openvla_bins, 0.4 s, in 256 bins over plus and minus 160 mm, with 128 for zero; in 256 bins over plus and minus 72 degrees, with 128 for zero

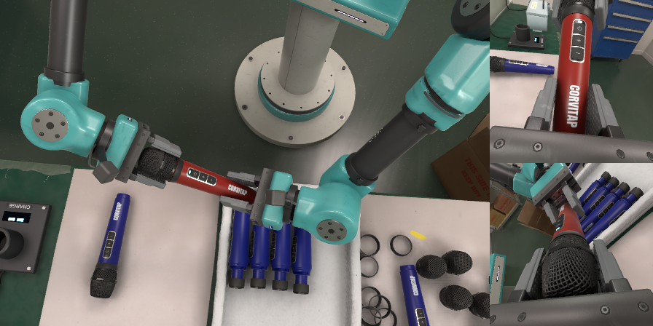R -137 4 703, 85 38 37, -46 87 15, 51. L -24 49 742, -95 -21 21, 27 -92 29, 36. Camera 1664, 1 -31 -95

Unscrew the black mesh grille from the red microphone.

128 128 128 59 96 98 121 128 128 128 128 128 128 69
